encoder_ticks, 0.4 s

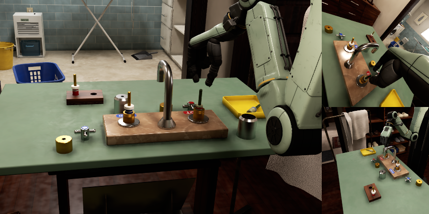R joints 21 3 135 20 -106 -26, 471 -95 960, 0 0 -100, 97 26 0, 10, tips 19 35 149, 21 76 150, 8 52 89, -13 48 80. Torso joints 645. Base. Camera -271 558 1278, 76 -53 -39, -56 -83 4
2291,2079,3581,2277,846,1756,10,19,35,149,21,76,150,8,52,89,-13,48,80,645,0,0,2048

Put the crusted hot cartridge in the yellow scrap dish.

2302,2080,3580,2284,845,1749,10,19,35,149,20,76,150,7,52,89,-13,48,79,645,0,0,2048
